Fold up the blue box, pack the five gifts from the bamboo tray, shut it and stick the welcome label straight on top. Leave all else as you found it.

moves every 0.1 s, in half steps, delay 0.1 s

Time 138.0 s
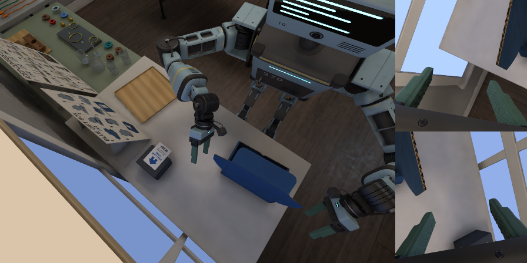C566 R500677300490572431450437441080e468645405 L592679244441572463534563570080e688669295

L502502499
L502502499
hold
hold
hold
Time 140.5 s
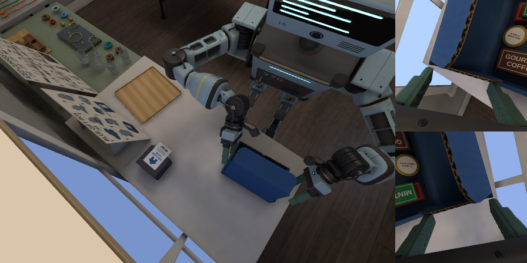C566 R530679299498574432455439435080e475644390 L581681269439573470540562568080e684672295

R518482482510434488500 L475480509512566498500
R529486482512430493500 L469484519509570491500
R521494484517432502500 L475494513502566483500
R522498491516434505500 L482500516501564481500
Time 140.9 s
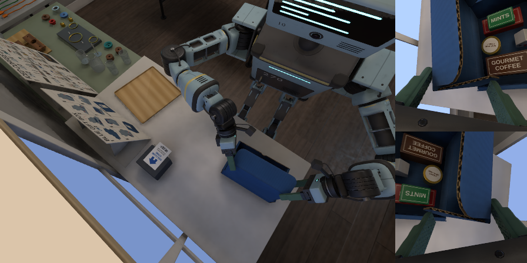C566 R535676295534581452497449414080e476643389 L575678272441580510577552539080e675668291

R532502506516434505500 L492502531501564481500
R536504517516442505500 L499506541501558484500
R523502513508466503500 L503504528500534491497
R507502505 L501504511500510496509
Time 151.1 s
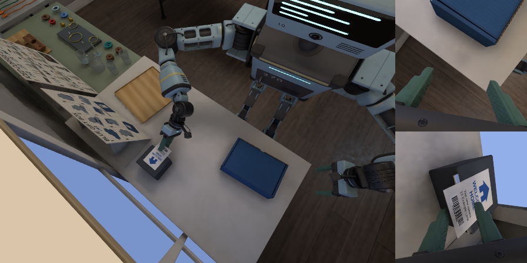C566 R456707318453565440460424449038e464648423 L615689281473596507524500597080e699662299

hold
hold
hold
hold
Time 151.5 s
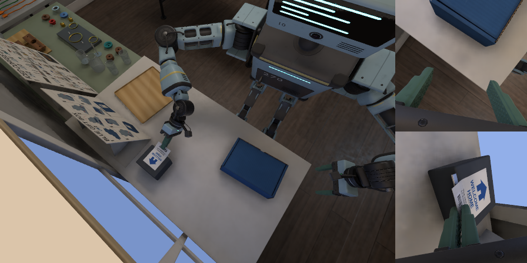C566 R456703318452563439461422451001e464647424 L615689281473596507524500597080e699662299

hold
hold
R501524502
R500508500
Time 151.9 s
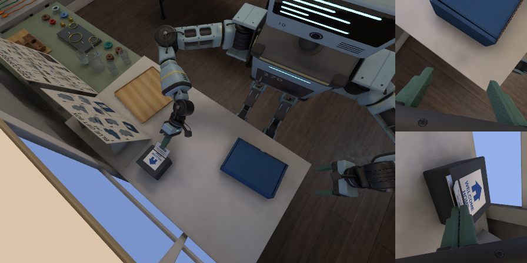C566 R456703318452562438462421452000e464648424 L615689281473596507524500597080e699662299

R498488496
R494460492e501474497
R492432489e502462499
R493420490504500498500
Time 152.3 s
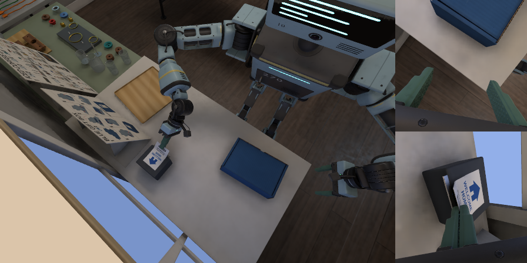C566 R455695317453564440460423449000e464643424 L615689281473596507524500597080e699661299

R503416496508500494500
R527418504511500492500
R556426507511498492500
R581456507511496490500
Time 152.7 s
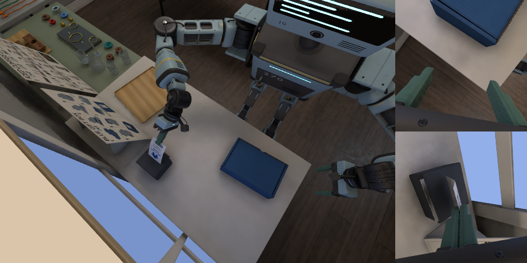C566 R461678318457571444457429444000e465635423 L615689281473596507524500597080e699661299

R595478509509496491500e508474476
R602492510508498494500e510472468
R602496510508498494500
R603498507507496492500
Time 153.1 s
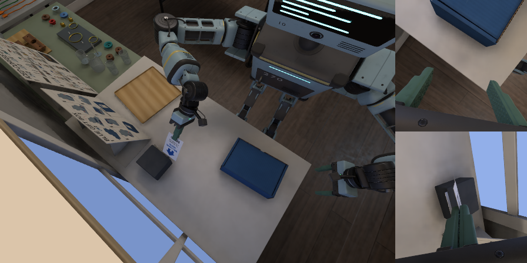C566 R480675319462576447454435439000e467630417 L615689281473596507524500597080e699662299

R604498504507496492500
R602500501506496495500
R601502494506496495500e528476433
R602504487e535476425
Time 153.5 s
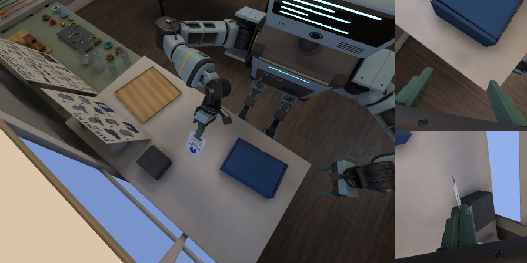C566 R503674320468580450453440435000e471625404 L615689281473596507524500597080e699662299

R600504479503498501500e542480417
R599506473503496501500e551488412
R597506469503496501500e556488417
R595510466503496501500e563494417
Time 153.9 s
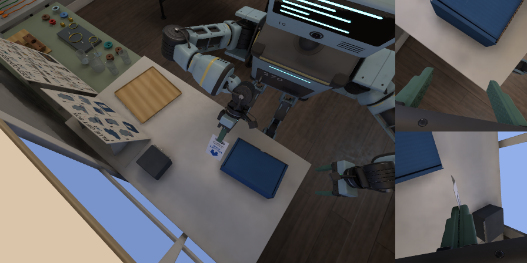C566 R528676314469582452455442432000e482622385 L615689281474596507524500597080e699662299

R595510461e567496422
R593514458500498500500e574500425
R588516453
R587518450
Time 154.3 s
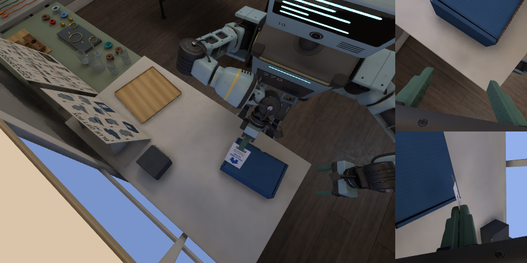C566 R549679305469582452456443431000e498622368 L615689281473596507524500597080e699662299

R579520452
R547512469
R515502490
hold
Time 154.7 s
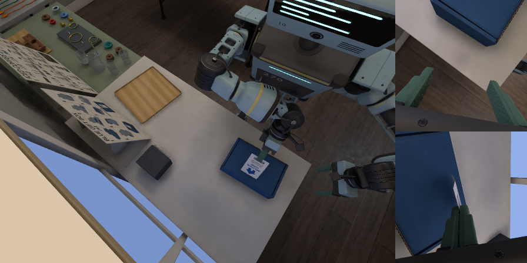C566 R560682298469582452456443431000e509625361 L615689281473596507524500597080e699662299

R498500501
R500502500
R504510500
R509520500
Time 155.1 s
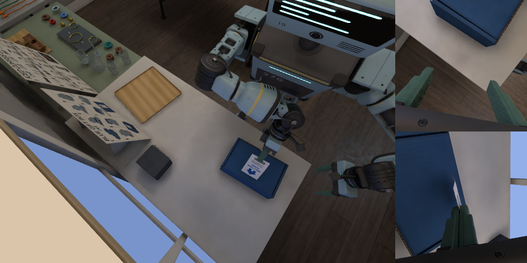C566 R560682298470582452456443431000e509625360 L615689281473596507524500597080e699662299

R510524502e508506494
R506522503
R507522512
R511524521
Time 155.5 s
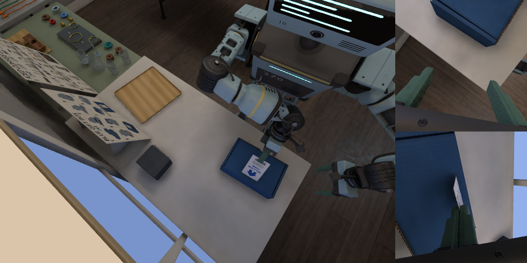C566 R562687300470582452456443431000e510627359 L615689281473596507524500597080e699661299

R515526524
R514530522
R513536520
R511538517
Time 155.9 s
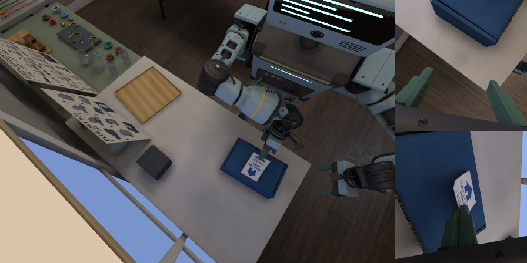C566 R565693304470582451456443431000e511631358 L615689281473596507524500597080e699661299

R508538511
R505534509e506512495
R503520505
hold
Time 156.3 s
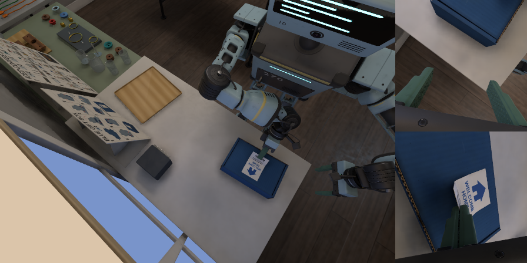C566 R566701307470582452456443431000e513634357 L615689281474596507524500597080e699662299

hold
hold
R500500500502500499536
R503496505507500496500
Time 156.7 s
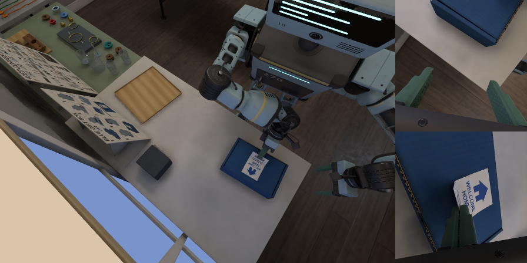C566 R567701307470582452456443431005e513634357 L615689281473596507524500597080e699662299

R513490520523500488500
R519486533534500480500
R515488524525500482500
hold
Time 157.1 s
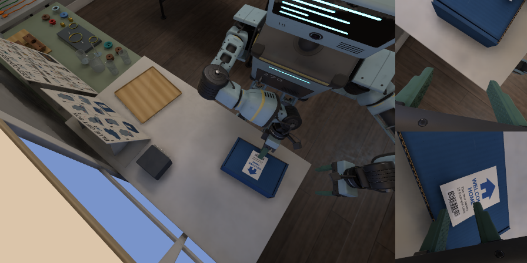C566 R570699312480592468450462422036e510635358 L615689281473596507524500597080e699662299

R500500500502500499500
R500500500
R498498496504500498464
R485492476518500491500
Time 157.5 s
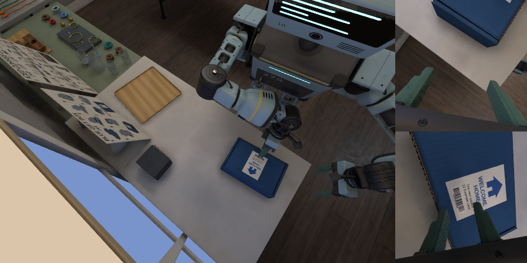C566 R570698312480593469450463422036e510635358 L615689281473596507524500597080e699662299

R470488452531500481500
R461498439532500479500
R461512439526500482500
R461522439524500485500e522528486
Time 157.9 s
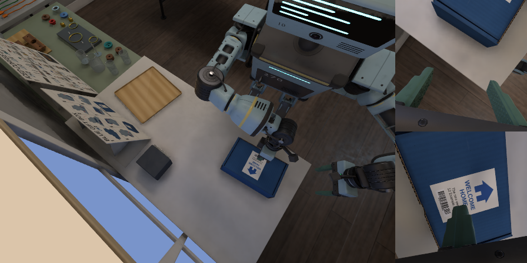C566 R562698300494599491447489416000e509640358 L615689281473596507524500597080e699662299

R465526442519500488500e530526484
R479532464510500493500e523522488
R493536490
R500536500
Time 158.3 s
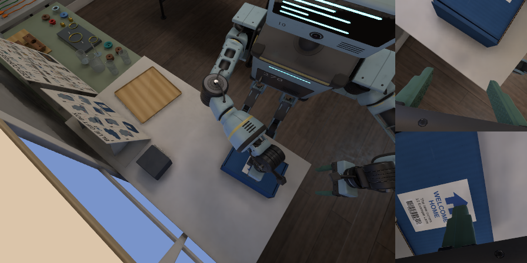C566 R557705292501600501447501415000e513645355 L615689281473596507524500597080e699662299

R500532500
R500518500
R500514500
R500498500
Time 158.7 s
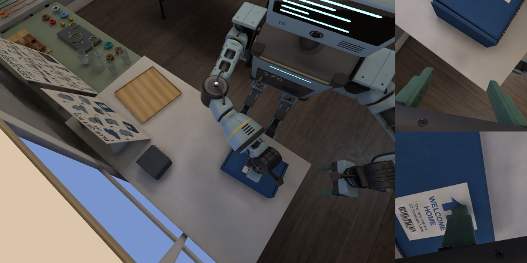C566 R557707292500600500446500416000e513647356 L615689281473596507524500597080e699662299

R503484505
R519484531
R533498555
R526516541
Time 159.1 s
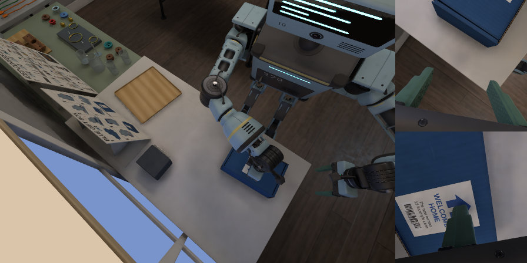C566 R560705296500600500447500415000e510646357 L615689281473596507524500597080e699662299

R509526513
R501520502
R500510500
R500496500e502490499
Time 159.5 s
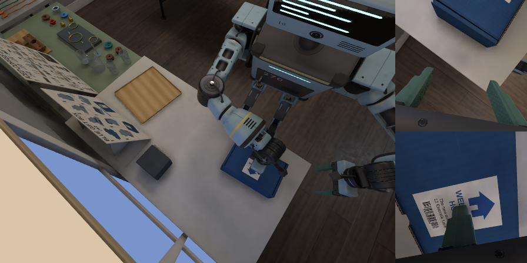C566 R562707300500600499446500416000e510647357 L615689281473596507524500597080e699662299

R503480505
R520482530
R532500553
R526518541
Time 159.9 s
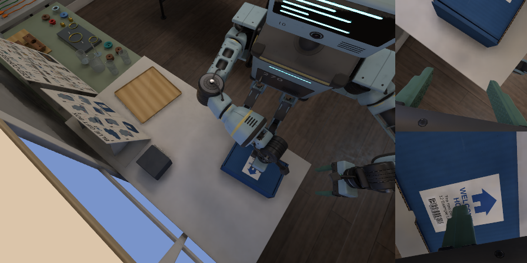C566 R565705304500600500447500415000e508645358 L615689281473596507524500597080e699662299

R509526513
R500520500
R499508498
R499492498
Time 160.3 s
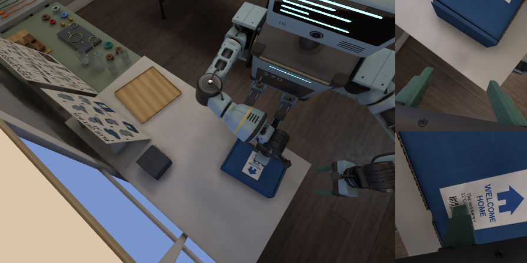C566 R567708308500600500446500416000e508647358 L615689281473596507524500597080e699662299

R499478498
R499478498e500480500
R500490500
hold
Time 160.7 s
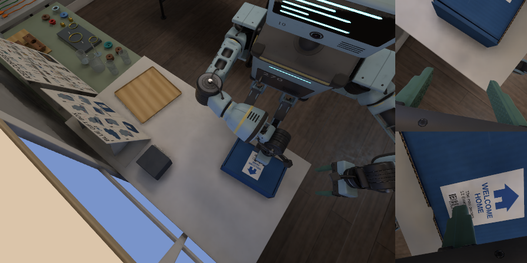C566 R567704308500600500446500416000e508644358 L615689281473596507524500597080e699662299

hold
R478462514500500500540
R456428528500502500540
R436430541496506497540
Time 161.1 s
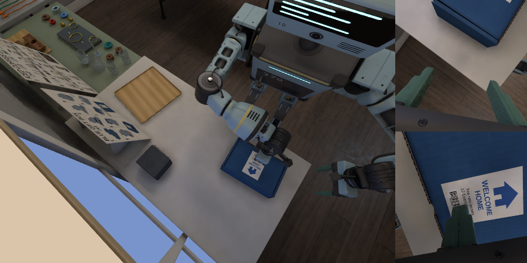C566 R564699309500600500446500416013e503640361 L615689281473596507524500597080e699662299

R425448551495510494540
R421462555495510494540e417482573
R419466556495510494531e419480583
R419466556495512494500
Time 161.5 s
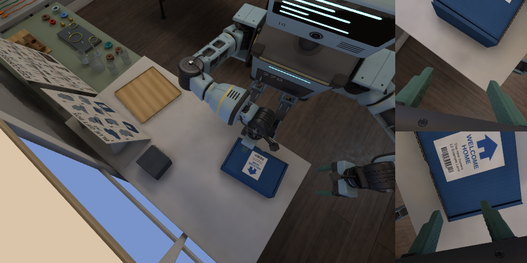C566 R548688321504600495441498419071e485635377 L615689281473596507524500597080e699662299

R419466556495512494500
R417468557495512494500
R423472552495510494500
R453482531
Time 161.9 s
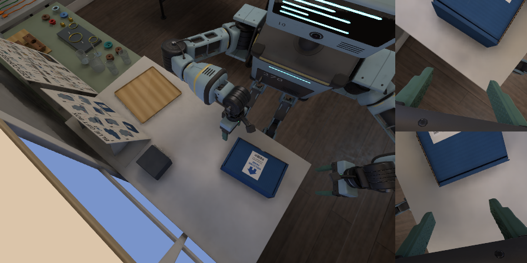C566 R527679334509599489433497426080e471635398 L615689281473596507524500597080e699662299

R487494509499502498500
hold
hold
hold
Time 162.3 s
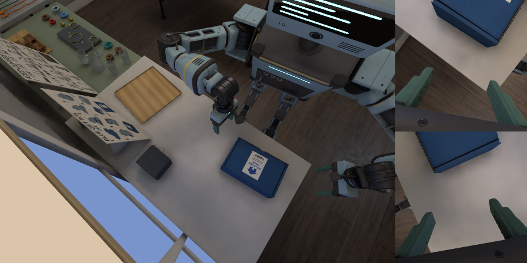C566 R526679335509599488432497426080e470636400 L615689281473596507524500597080e699662299

hold
hold
R500500500
hold
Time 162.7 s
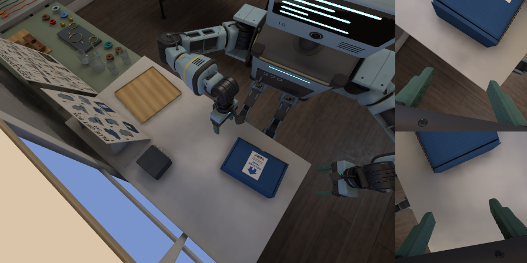C566 R526679335509599488432498426080e470636400 L615689281473596507524500597080e699662299

hold
hold
hold
hold
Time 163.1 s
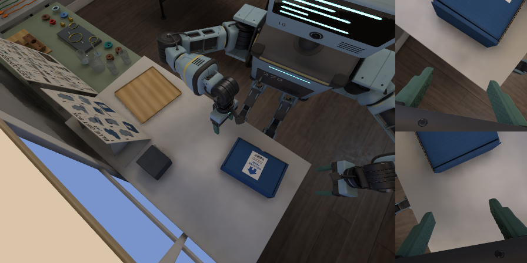C566 R526679336509599488432498426080e470636400 L615689281473596507524500597080e699662299

hold
hold
hold
hold
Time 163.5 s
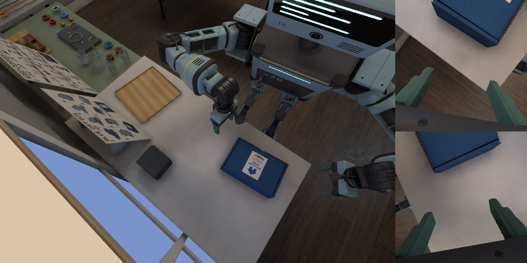C566 R526679336509599488432498426080e470636400 L615689281473596507524500597080e699662299

done
